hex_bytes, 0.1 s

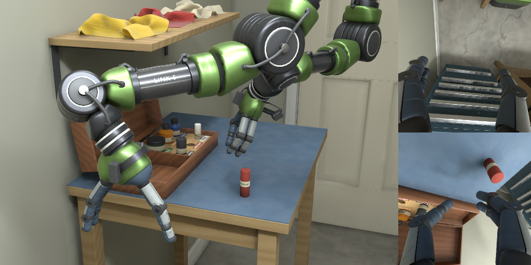R 82 448 1181, -40 92 -6, 16 0 -99, 42, tips 0 -30 146, 12 29 146, -12 29 146. L -122 434 752, 0 100 0, 95 0 -31, 126, tips 0 75 145, 12 -74 147, -12 -74 147. Base. Camera 559, 0 33 94, 100 0 0

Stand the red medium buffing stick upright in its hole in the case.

84E8C78007E480F7FFAA1800800800800800800800800800800800800800800800000800800800800800800800800800800800800
